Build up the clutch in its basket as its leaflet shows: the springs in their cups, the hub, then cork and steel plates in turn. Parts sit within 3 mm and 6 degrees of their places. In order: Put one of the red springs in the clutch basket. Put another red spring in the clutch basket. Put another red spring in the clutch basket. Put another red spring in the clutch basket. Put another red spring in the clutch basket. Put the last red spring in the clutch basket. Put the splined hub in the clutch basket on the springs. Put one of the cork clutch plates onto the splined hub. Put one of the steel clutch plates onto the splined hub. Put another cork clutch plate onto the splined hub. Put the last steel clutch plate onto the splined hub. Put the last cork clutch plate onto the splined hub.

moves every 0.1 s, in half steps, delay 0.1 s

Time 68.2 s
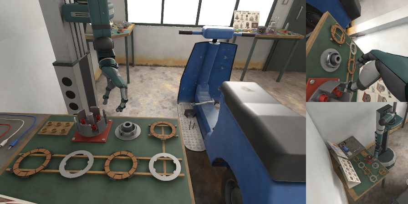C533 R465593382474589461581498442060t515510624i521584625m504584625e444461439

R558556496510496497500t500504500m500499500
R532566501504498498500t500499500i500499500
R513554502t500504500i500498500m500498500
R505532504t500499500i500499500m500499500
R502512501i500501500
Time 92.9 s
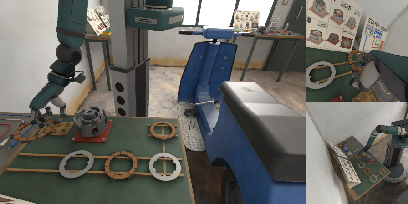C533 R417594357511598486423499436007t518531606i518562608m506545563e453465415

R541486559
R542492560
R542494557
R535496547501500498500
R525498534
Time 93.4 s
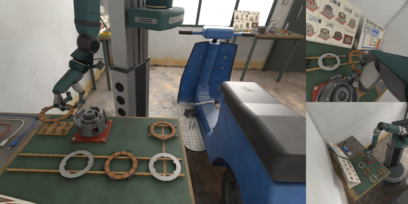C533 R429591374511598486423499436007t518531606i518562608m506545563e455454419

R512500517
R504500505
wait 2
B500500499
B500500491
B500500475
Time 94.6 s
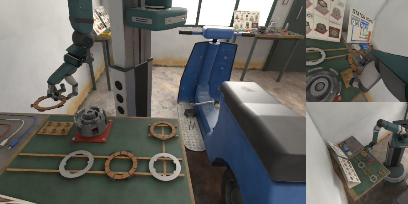C533 R410591390508599485412500452007t518531606i518562608m506545563e442453428

B500500446
B500500459
R501500498 B500500475
Rt499505498i501493496 B499500492
R503500500 B491500511
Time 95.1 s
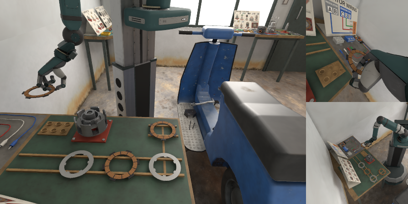C533 R396591403506598483405500467007t518531606i518562608m506545563e435453434

B479499530
R498498503499500502500 B467499545
R498498503 B458498555
R500500500500498500500 B452497564
R501500498 B451497566
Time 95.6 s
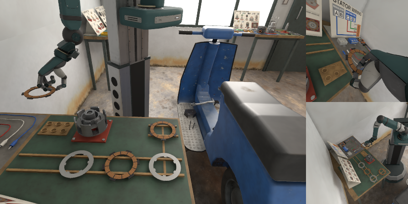C533 R399591401508598484412499453007t517531607i518562608m506545563e431453438

B454497560
B461498552
R501500498 B470499539
B482499522
R501500498
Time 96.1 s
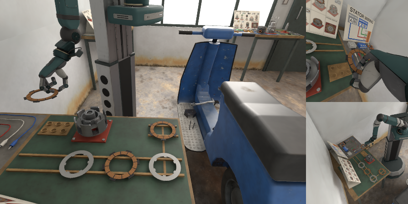C533 R401591399511598486423500436007t517531607i518562608m506545563e426453442

R500500500500502500500
hold
R499498502500500500500
hold
hold
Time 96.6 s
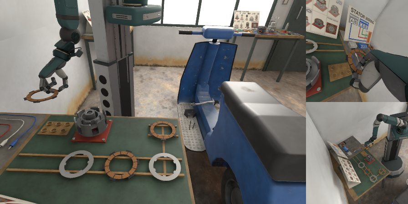C533 R401591399511598486423500437007t517531607i518562608m506545563e426453442

hold
R516500495500496500500
R534500488500492500500
R557500481502486501500
R575502477503480500500
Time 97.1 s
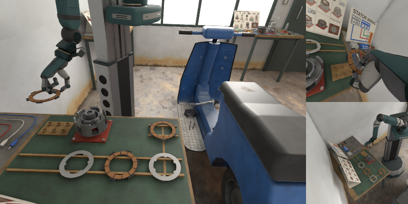C533 R406591398512598487426500433007t517531607i518562608m506545563e430453440

R585502477503478500500
R590502478502478501500
R592502482502476501500
R594504486503476500500
R591508489503478500500
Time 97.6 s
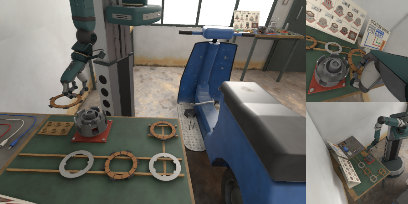C533 R429592393513599493442502419007t517531607i518562608m506545563e443452433

R580514493501480498500
R550522497500488500500
R521528499t501505498
R506520499
hold
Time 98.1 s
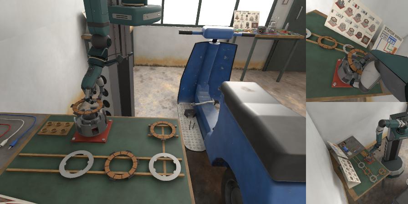C533 R443597392514599495452503412007t517531607i518562608m506545563e449457428

hold
hold
hold
hold
hold
R500510500498504499500
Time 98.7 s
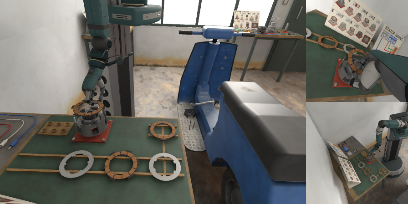C533 R443597392514599495452503412007t517531607i518562608m506545563e449457428

R500520500498506496500
R498522499
R500518500498502499500
R500510500
hold
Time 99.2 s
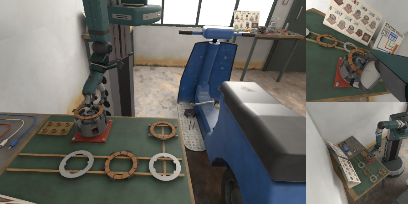C533 R443602392516599494449503414007t517531607i518561608m506545563e448462426

hold
Rt501504498i501495497
Rt500501499i500498499
Rt500499500i500501500
Rt500496501i500503500
Rt499494501i499505499
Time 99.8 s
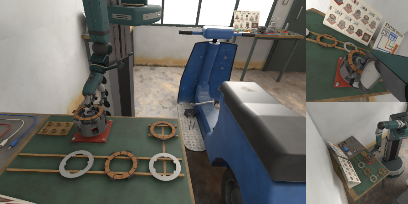C533 R443602391516599493449502414009t517530607i518563608m506545563e448462426

Rt499494501i499506500m500499505
Rt500497499m500499506
Rt500500499i500502500m500500506
Rm500500506
Rm500500505
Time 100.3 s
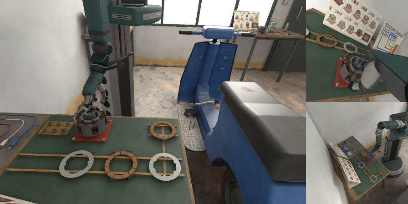C533 R443602391516599493449502414016t517525607i517569608m506544570e448462426

hold
Rm500500502
hold
R500498500
R500488500
R500476500
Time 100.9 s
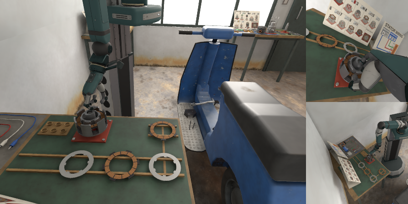C533 R443601391516599493449502414015t517526607i517569608m506544574e448461427

R500464503
R500456503
R500462500
R500472500
R500486500
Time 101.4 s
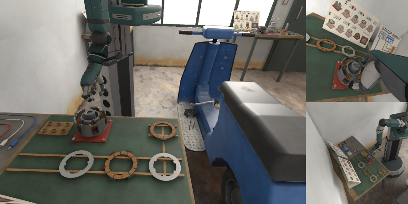C533 R443592392516599493449502414015t517526606i517569608m506544574e449453430

R500496500
hold
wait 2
R497500480500498500500t499494500i499505500
R494502458502496501500
R492502431500494503500t500495500
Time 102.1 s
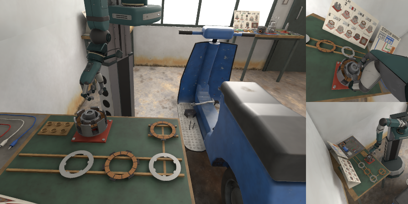C533 R443591389515599494450502414019t516523607i517571608m506544574e450452430

R489502409500492503500
R489502396500492503500
R490504394499490504500
R490506394499490504500
R491518400499492504500
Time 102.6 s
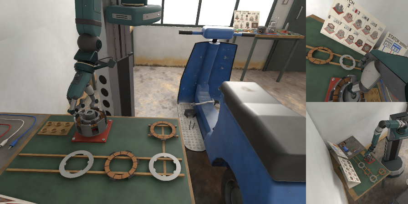C533 R440592363513599496457502410024t517520607i516574608m506544574e452461426

R494550425498494503500
R498582456
R499596482
R498594496
R499574502
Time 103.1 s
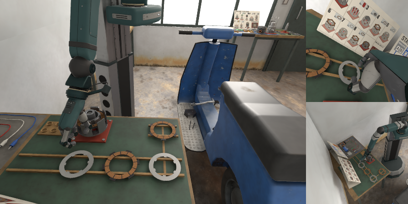C533 R439610348511599496460501408024t517520607i516574608m506544574e451484420

R499550504
R499526504499500502500
hold
hold
hold
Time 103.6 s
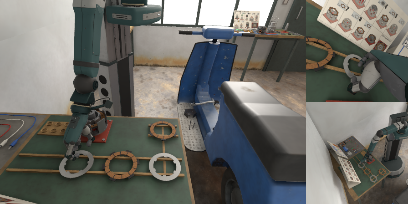C533 R439620348511599496461500408024t517520607i516574608m506544574e451490419

R500500500500500500500
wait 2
R502512501
R502524501
R501526498
R500522500t500505500i500495500
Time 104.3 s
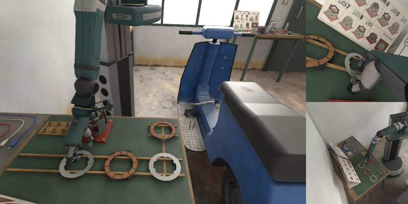C533 R439624348511599496461501408024t517520607i516574608m506544574e451494419

R498512499
R498506499i500495500
R498500496t500503500i500495500
R498498493t500497500i501495500
Ri501495500
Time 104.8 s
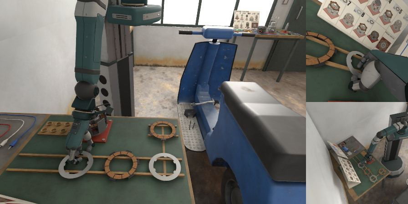C533 R438625347511599496461500408015t517525607i517566608m506544574e451497419

R498500496i501495500
Ri501495500
Ri500495500
Ri500495500
Ri500495500
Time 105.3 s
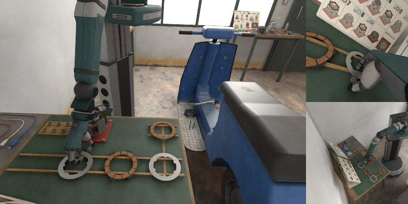C533 R438625347511599496461500408015t517521607i518559608m506544574e451497419

Ri501495500
Ri501495500
Rt500502500i500499499
Rt500504499i500497497m500500498
Rt500506498i501495496m500500497
Rt500505498i501494496m500500497
Rt500505499i501492496m500500497
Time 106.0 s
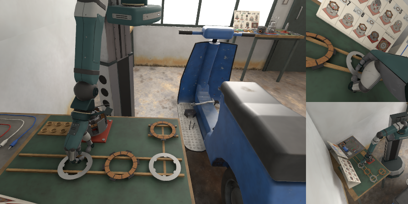C533 R438625347511599496461500408009t517526605i519555608m506544572e451497419

R500498503m500500497
R500498503m500500497
R500498503m500500497
R500496503m500500497
R500490503
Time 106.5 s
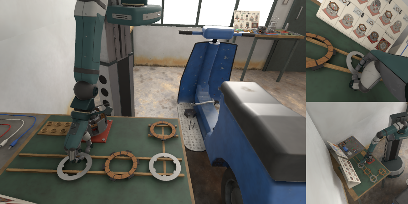C533 R438625347511599496461500408007t517527607i519555608m507544567e451496419

R500482503t500503498m500500497
R500474500t500501499i501494497m500500497
R498470499t500499499i501496498m500501498
R500480500t500500499i501495497m500501500
hold
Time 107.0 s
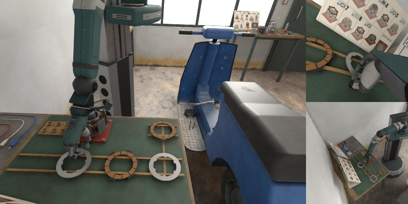C533 R438620347511599496460500408007t517527606i519555609m507544563e451491419

Rm500500501
Rm500499502
hold
Rm500500502
Rm500500502
hold
R500496500
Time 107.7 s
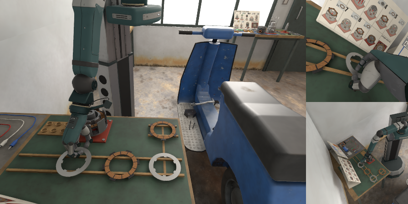C533 R438619347511599496461500408008t517527606i519554609m507544567e451490419

R500480500
R500462500
R500438500
R500422500
R500414503
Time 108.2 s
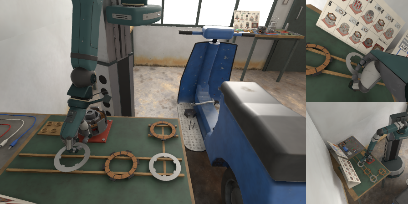C533 R438609347511599495461500408008t517527606i519555609m507544567e451478421

R500418513500502500500
R501440541501504498500
R504464571501506498500
R506484588500508497500
R507496593501508496500
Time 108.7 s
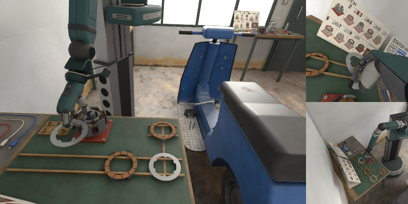C533 R439592358512599495458500409008t517527606i519555609m507544567e451460426

R507502596502508497500
R509502597502508497500
R510504593500508497500
R510510583500506497500
R506522552501504498500
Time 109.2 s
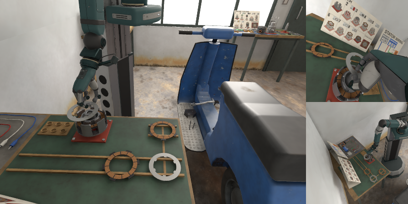C533 R441593384514599493451501413008t517527606i519555609m507544567e449454429

R501530521
R501520506
hold
R500500500
hold
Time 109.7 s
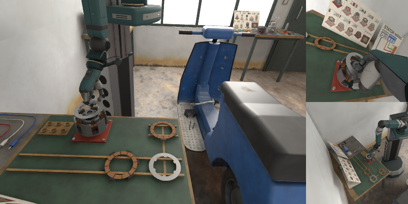C533 R442597389515599494450502414008t517527606i519555609m507544567e448458428

hold
hold
hold
R500508500
R498518499
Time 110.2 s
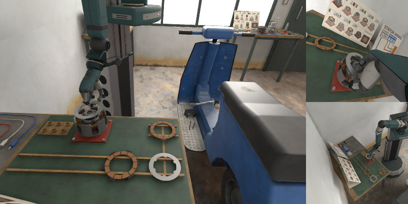C533 R442598389515599494450502414008t517527606i519555609m507544567e448459428

R500520500
R499516502
R499508502
hold
hold
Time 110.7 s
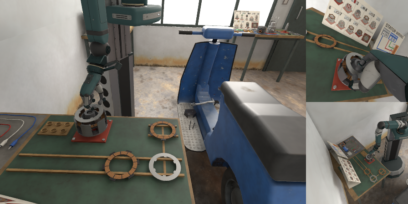C533 R442602389515599494450502414008t517527606i519555609m507544567e447462426

R500500500i501498499
Rt500499500i500499500
Rt500498500i500502500
Rt499495500i499504499
Rt499494500i498513498m500500502
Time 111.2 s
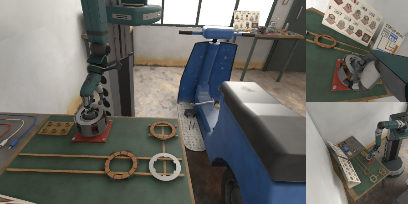C533 R442602389515599494450502414011t517524606i518557609m507544567e447462426

Rt500499500i498514498
Rt501504500i499512498m500500505
Ri500503500m500500505
Ri500498501
hold
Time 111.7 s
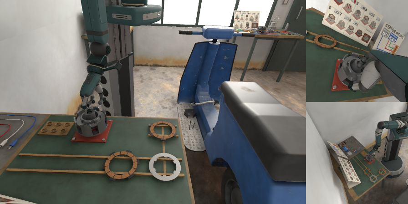C533 R442602389515599494450502414016t517526606i517569607m507544573e447462426

hold
Ri500499500
Rm500500501
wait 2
R500488500
R500474500
R500462500
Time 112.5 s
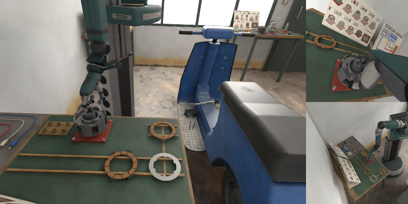C533 R442599389515599494450502414014t517526606i517567608m507544574e448459427

R500456500
R500462500
R502474501
R500486500
R500496500
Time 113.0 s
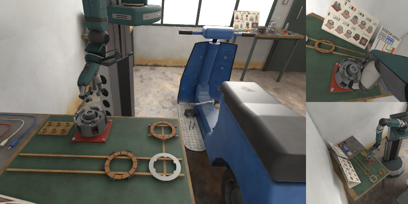C533 R441591389515599494450502414014t517526606i517567608m507544574e449451431

hold
hold
hold
B501500504
B504500517
R503500500 B509500536
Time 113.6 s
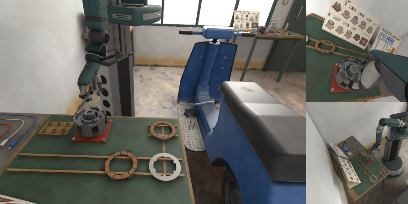C533 R444591388515599494451502413014t517526606i517567608m507544574e451451430

B513501554
B515501565
B515501567
B514501561
B512501550
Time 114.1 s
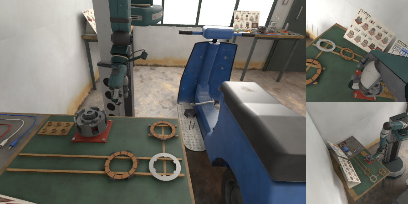C533 R476591385516599497470502405014t517526606i517567608m507544574e474451428

B508501533
B503500514
R497500500
R497500500
hold
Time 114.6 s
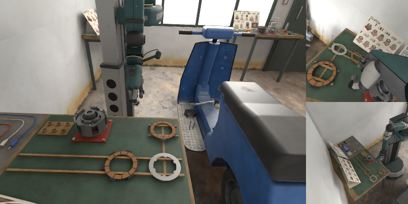C533 R485591386516599498476502403014t517526606i517567608m507544574e480452428

hold
hold
hold
hold
hold
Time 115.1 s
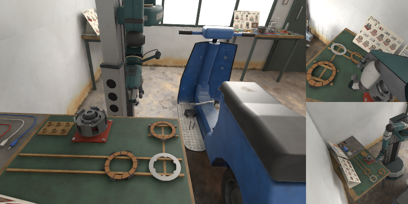C533 R485591385516599498475502403014t517526606i517567608m507544574e480452428

R516500505500496500500t500498501i500502500
R536502509500490500500
R560502518497484500500
R579504525497480500500
R587514531498478499500
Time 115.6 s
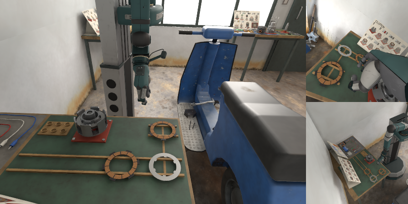C533 R494591388516599498484501401017t517525607i517569608m507544574e485452428

R583530533498478499500
R559558525498484499500
R532582514500492500500
R515592506500496500500
R506586502
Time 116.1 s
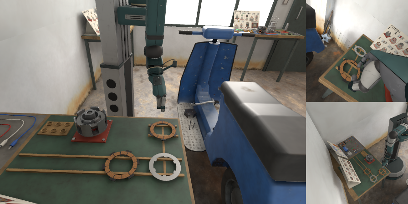C533 R509609395516599500499500400017t517524607i517569608m507544574e498469422

R502564501
R500540503
R499520502
hold
R500500500
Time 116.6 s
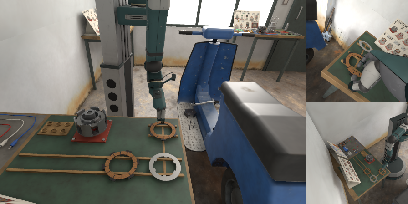C533 R510619395516599500499500400017t517524607i517569608m507544574e499479420

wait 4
R500510500
R500522500
R501524498
R500522500
R500516507
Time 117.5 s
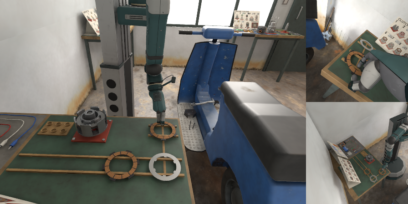C533 R510623395516599500499500400017t517524607i517569608m507544574e499484419

R500508513
R501502518
R501502518500498500500
R501504508
R500506500
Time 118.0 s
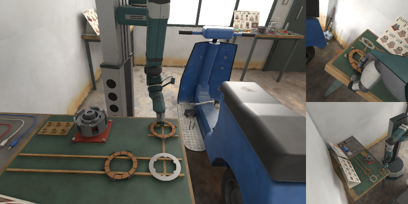C533 R510625398516599500499500400017t517524607i517570608m507544574e500486419

R500504497
R500504497
Rt500506499i500496500
Ri500496501
Ri500496501
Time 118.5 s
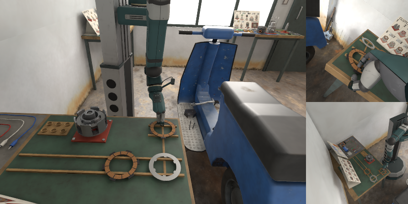C533 R510626398516599499499499400013t517527607i517567607m507544574e500486419

Rt500502500i500496501
Ri500495500
Rt500501500i500501500
Rt500499499i500499499
Rt500502498i500496498m500500497
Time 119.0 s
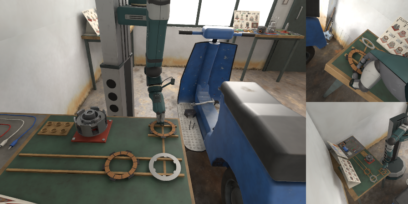C533 R510626398516599499499499400008t517530606i518564608m507544574e500486419

Rt500504498i501494498
Rm500500497
Rt501505499i501494498m500500497
Ri501494498m500500497
Rm500500497
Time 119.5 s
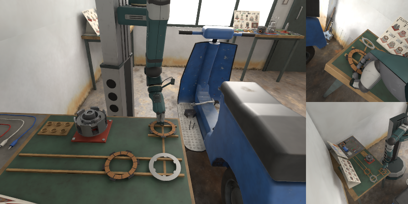C533 R510626397516599499499499400007t518531606i518562607m507544570e500486419

Rt501505498m500500497
Ri501494498m500500497
hold
Rt500505497m500500497
hold
R500502503
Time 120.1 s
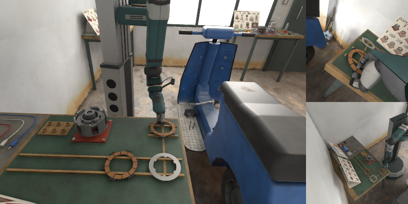C533 R510625398516599499499499400006t518532606i518562607m507544565e500486419

R500500503m500501498
hold
R500498500
R500492500
R500488500
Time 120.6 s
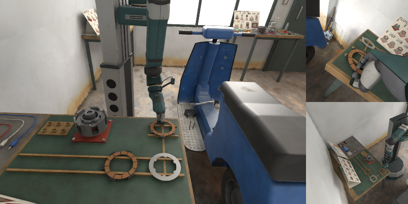C533 R510625398516599500499500400007t518532606i518562607m507545562e500485419

R500482500t500504498i501494498
R500478500t500502499i501496498
R500474500t500501500i501496499m500500502
R500476500t500502499i501495498
R501486498
